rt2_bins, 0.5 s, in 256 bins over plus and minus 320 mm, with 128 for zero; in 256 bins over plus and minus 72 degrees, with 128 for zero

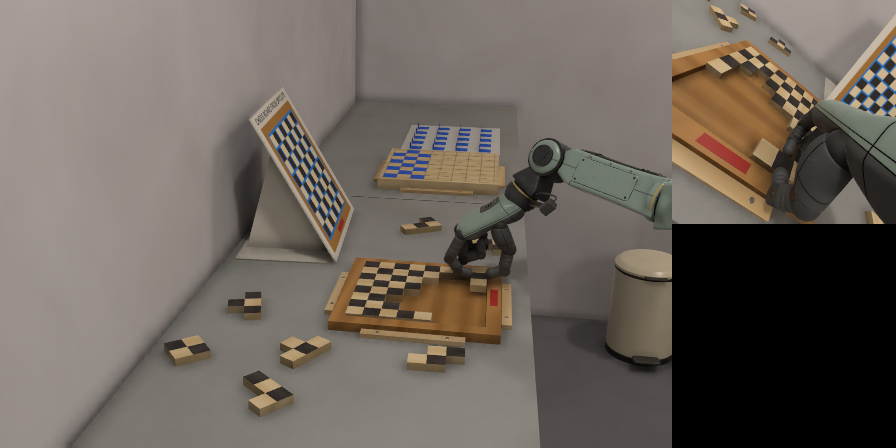R 520 13 23, -1 0 -100, 85 52 -1, 12, tips 24 34 130, 24 77 131, 8 54 76, -13 52 67. Base. Camera -225 1291 660, 61 -71 -34, -76 -65 0

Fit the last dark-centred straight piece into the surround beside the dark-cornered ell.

0 128 127 126 128 128 128 255 128 128 128 128 128 128 128 128 128 128 128 128 128 128 128
